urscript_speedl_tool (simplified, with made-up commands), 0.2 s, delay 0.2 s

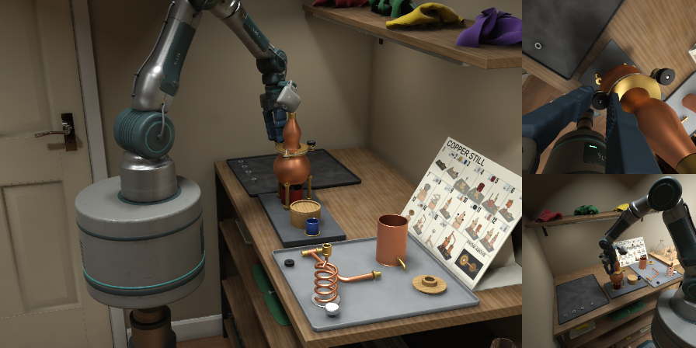R 53 596 1864, 10 98 -14, 59 -17 -79, 25. Base. Camera 825, -1 36 93, 100 2 0

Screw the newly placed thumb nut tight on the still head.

speedl(in_tool([-0.021, -0.003, 0.000, 0.01, -0.36, 1.93]), a=5)
rq_move(208)
set_base([0.000, 0.000, 0.00])
